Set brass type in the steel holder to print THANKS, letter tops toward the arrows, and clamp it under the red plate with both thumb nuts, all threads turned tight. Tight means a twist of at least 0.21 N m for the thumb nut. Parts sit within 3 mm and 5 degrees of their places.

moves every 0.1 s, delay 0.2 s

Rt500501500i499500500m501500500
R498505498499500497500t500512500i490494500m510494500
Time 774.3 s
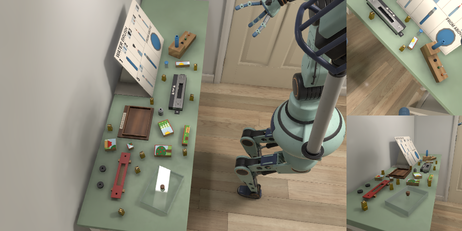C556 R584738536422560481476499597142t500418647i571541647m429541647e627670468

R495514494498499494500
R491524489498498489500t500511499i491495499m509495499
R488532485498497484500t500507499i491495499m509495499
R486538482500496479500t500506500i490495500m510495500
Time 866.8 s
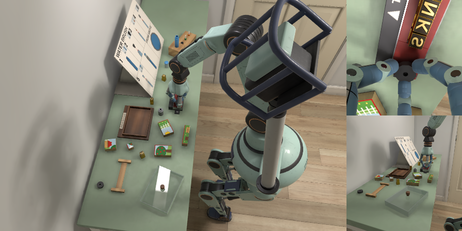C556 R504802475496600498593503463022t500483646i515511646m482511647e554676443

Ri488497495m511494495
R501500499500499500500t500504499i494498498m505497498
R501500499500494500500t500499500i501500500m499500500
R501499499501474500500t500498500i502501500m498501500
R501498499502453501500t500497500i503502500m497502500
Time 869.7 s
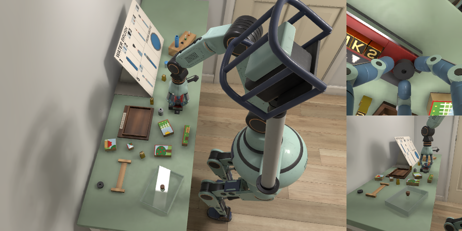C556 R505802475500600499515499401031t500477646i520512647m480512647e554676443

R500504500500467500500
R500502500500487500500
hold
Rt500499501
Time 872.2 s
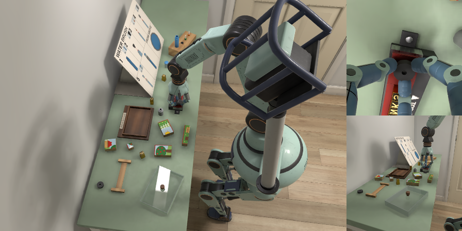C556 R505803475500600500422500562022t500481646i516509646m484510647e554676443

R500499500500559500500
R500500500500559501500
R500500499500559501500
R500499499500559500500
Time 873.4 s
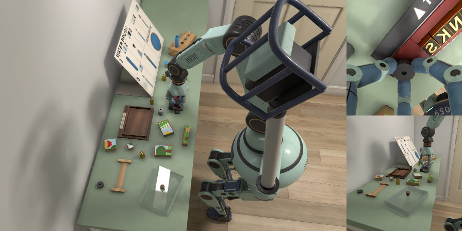C556 R505803475500600500599500484022t500481647i516510646m484509647e554676443

hold
hold
R500499500500499500500t500504498i495497498m506496497
R500499500500494500500t500499500i500499500m501500500
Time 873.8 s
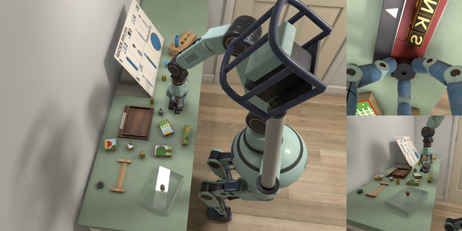C556 R505803474500600500593500464022t500481647i516510646m484509647e554676443

R500498500500474500500t500498500i502501500m498501500
R500497500500452500500t500496500i503502500m497502500
R500498500500442500500t500497500
R500499500500440500500
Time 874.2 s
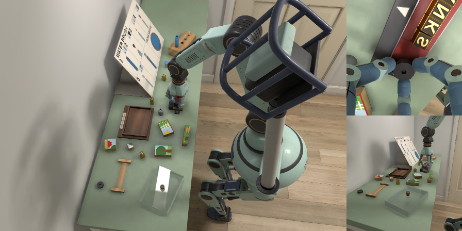C556 R505802474500600500600500501027t500478647i518511647m482510647e554676443

R500500500500441500500i501500500m498501500
R500500500500440500500i501500500
R500500500500441500500
R499500500500440500500
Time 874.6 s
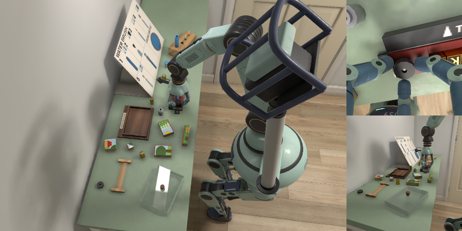C556 R505802474500600500562500579031t500476647i520512647m480512647e554676443

R499500500500441500500
R500500501500440500500m501500500
R500500501500441500500
R500500500500441500500
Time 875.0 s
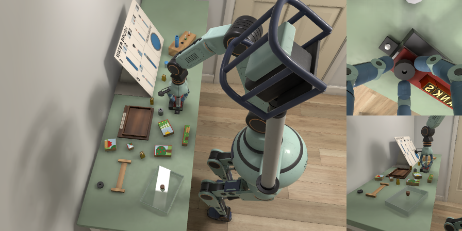C556 R505802475500600500476500597032t500476647i520512647m479512647e554676443

R500500500500441500500
R500500500500440499500
R500500500500440499500
R500500500500440500500
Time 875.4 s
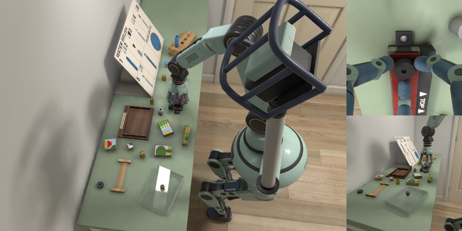C556 R505802475500600500410500543031t500476647i520512647m480512647e554676443

R500500500500441500500
R500500500500440500500
R500500500500440500500
R500500500500440500500
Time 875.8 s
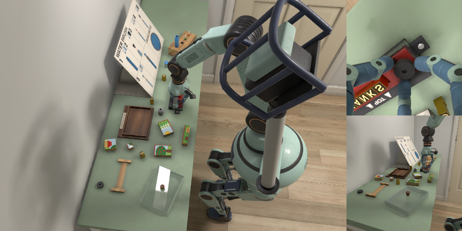C556 R505802475500600500410500457031t500476647i520512647m480512647e554676443

R500500500500441499500
R500500500500441499500
R500500500500441500500
R500500499500440500500
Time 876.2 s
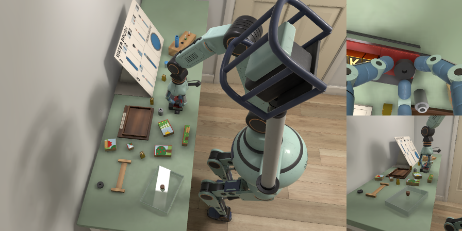C556 R505802475500600500477500403031t500476647i520512647m480512647e554676443

R500501500500440500500
R500503500500444500500
R500502500500466500500
R500501500500488500500
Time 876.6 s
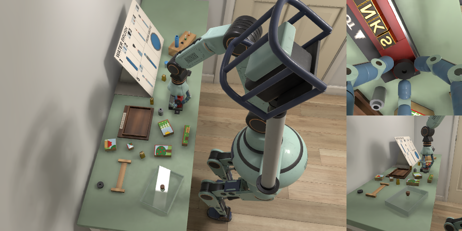C556 R505802475500600500561500420031t500476647i520512647m480512647e554676443

R500500500
hold
Rt500506500i496497500m505497500
hold
R500500500500501500500i495497500m505496500
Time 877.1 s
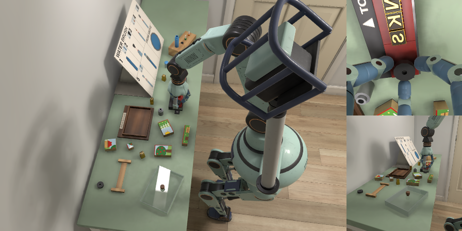C556 R505803475500600500569500427030t500477647i519511647m481512647e553676443

R500500500500502500500t500501499i500500499m503498499
R500500500500506500500t500504498i495497497m505497497
R500500500500526500500t500508497i490495495m509494495
R500500500500548500500i490495496
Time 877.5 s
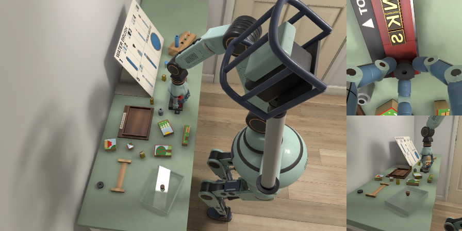C556 R505803474500600500565500424024t500480647i518510647m484510647e553676443

R500500500500557500500
R500500500500559500500t500508497i490495496m509493495
R500500500500559500500t500509496i489494495m510492494
R500500500500560500500i488494495m511492494
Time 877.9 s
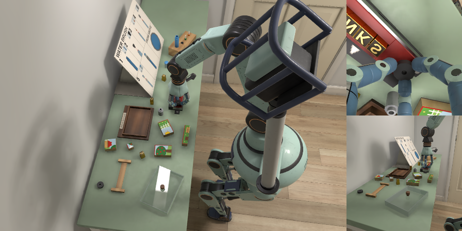C556 R505803475500600500493500400022t500481647i517510646m484510647e553676443

R500500500500560500500
R500499500500560500500
R500499500500559500500
R500500500500559500500
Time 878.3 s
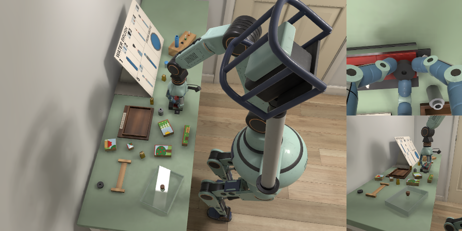C556 R505803475500600500418500443022t500481647i517509647m485510647e553676443

R500500500500559500500
R500500500500560500500
R500500500500559500500
R500500500500559500500
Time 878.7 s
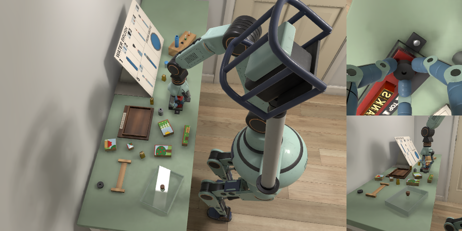C556 R505803475500600500404500529022t500481647i517509647m485510647e553676443

R500500500500559500500
R500500499501559500500
R500500499501560500500
R500500500500559500500
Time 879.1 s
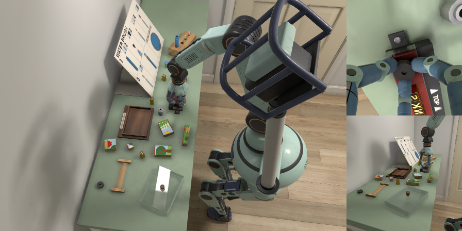C556 R505803475500600500462500593022t500481647i517510647m484510647e553676443

R500500500500559501500
R500500500500560500500
R500500500500560500500t500509496m510491494
R500500500500559500500
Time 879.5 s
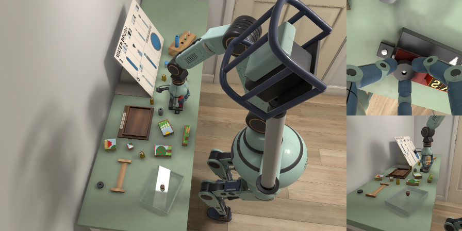C556 R505803475500600500548500588022t500481647i517510647m485510647e553676443

R500500500500560500500
R500500500500560500500
R500500500501559500500
R500500500501555500500
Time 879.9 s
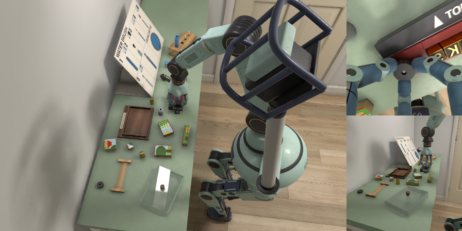C556 R505803475500600500599500517022t500481647i517510647m484509647e553676443

R500500500500534500500
R500500500500513500500
Rt500508496i491494495m509493495
Rt500507497i493495496m507494496
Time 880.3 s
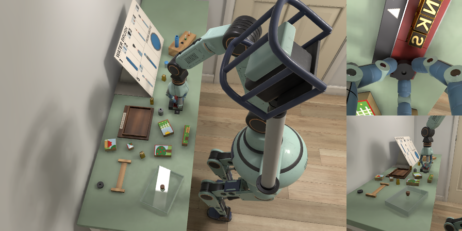C556 R505803475500600500594500465022t500481647i517510647m484509647e553676443

Rt500505498i495496497m505495497
R500499500500498500500t500502499i498499499m502498499
R500499500500493500500t500499500i500501500m499500500
R500498500499474500500t500497500i502502500m497502500
R500497500499453500500t500496500i503502500m497502500
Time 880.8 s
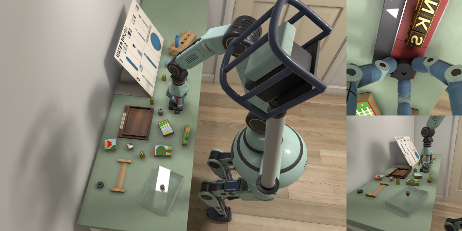C556 R505803475500600500594500467024t500480647i518510647m483510647e554676443

R500497500500443500500
R500499500500441500500t500499500m498501500
R500500500500441500500i501500500
R500500500500440500500
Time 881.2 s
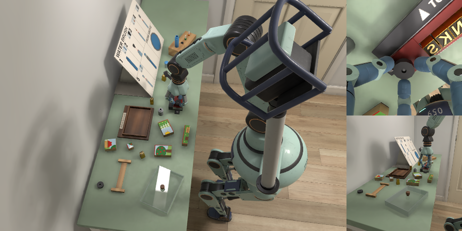C556 R505802475500600500594500535031t500476647i520512647m480511647e554676443

R500500500500440500500
R500500500499441500500
R500500500499440500500
R500500500500441500500
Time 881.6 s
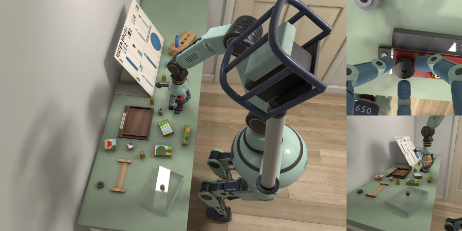C556 R505802475500600500530500595031t500477647i521512647m480512647e554676443

R500500500500440500500
R500500500500440500500
R500500500500440500500
R500500500500441500500
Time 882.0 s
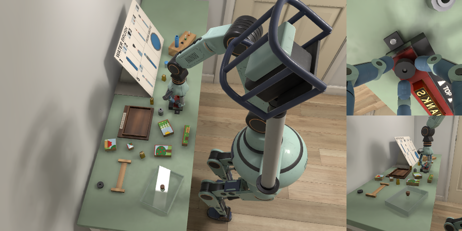C556 R505802475500600500445500583031t500477647i521512647m479512647e554676443

R500500500500441500500
R500500500500441500500
R500500500500440500500
R500500500500440500500
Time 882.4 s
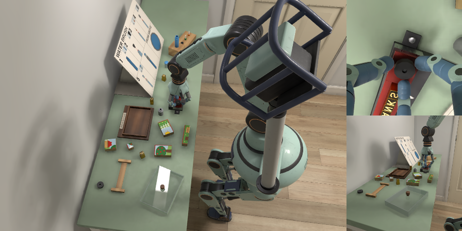C556 R505802475500600500400500509031t500477647i521512647m479512647e554676443

R500500500500440500500
R500500500500441500500
R500500500501441500500
R500500500501440500500
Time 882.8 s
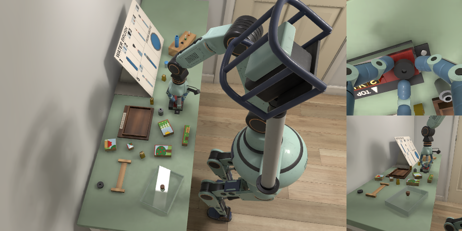C556 R505802474500600500431500428031t500477647i521512647m479512647e554676443

R500500500500441500500
R500500500500441500500
R500502500500440500500
R500503500500444500500
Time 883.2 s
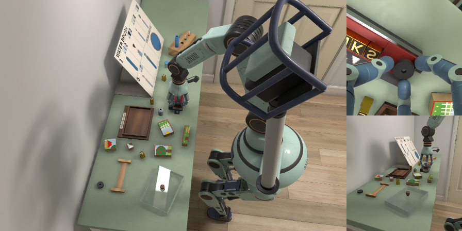C556 R505802475499600500513500401031t500477647i521512647m479512647e554676443

R500502500500465500500
R500501500500488500500
hold
hold
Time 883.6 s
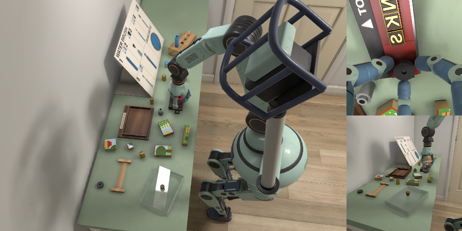C556 R505803475500600500570500428031t500477647i521512647m479512647e554676443

Rt500506500i496497500m505497500
R500500500500501500500
R500500500500502500500t500506500i496497500m505497500
R500500500500507500500t500500499i495498500
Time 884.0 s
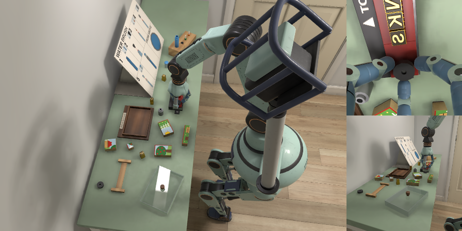C556 R505803475499600500570500428026t500479647i518510647m482510647e554676443

R501500500500525500500t500504498i497499499m504498498
R501500500500544500500t500508497i493496497m508495496
R500500500500553500500t500511496i490495495m511493494
R500500500500555499500t500511495i489495494m512491493
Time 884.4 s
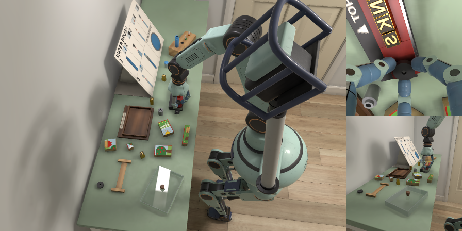C556 R505803475499600500540500408023t500480647i517509647m483510647e554676443

R500500499500555500500i488496494
R500500499500555500500t500510496
R500500500500556500500
R500500500500556500500
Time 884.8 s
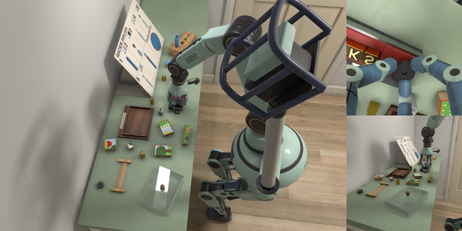C556 R505803475500600500459500409022t500481647i517508646m484510647e554676443

R500500500500556500500
R500500500500556500500
R500500500500556500500t500509496i488497495m510490494
R500500500500556500500
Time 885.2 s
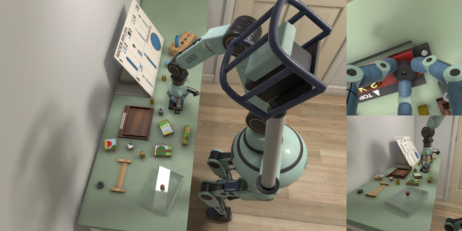C556 R505803475500600500405500469022t500482647i517508646m484510647e553676443

R500500500500555500500
R500500500500555500500
R500500501500555501500
R500500501500555501500
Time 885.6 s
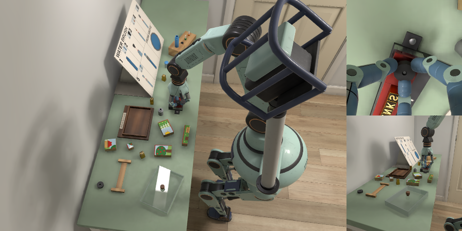C556 R505803474501600500413501550022t500482647i516509646m484510647e553677443

R500500500500555500500
R500500500500556500500
R501500501500556500500
R501500500500557500500
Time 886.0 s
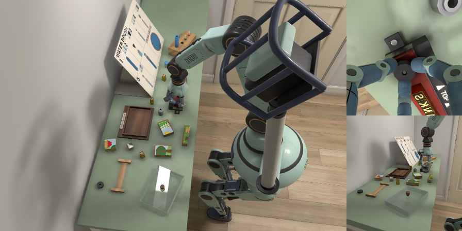C556 R505803474500600500477500597022t500482647i516509646m484510647e553677443

R501500500500556500500
R501500500500555500500
R501500500500555500500i488497495m510489494
R501500500500555500500
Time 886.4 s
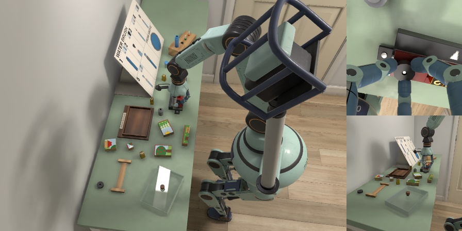C556 R505803475500600499558500582022t500481647i516509646m484510647e553677443

R501500500500556500500
R501500499500555500500
R501500499500555499500
R501500499500552499500
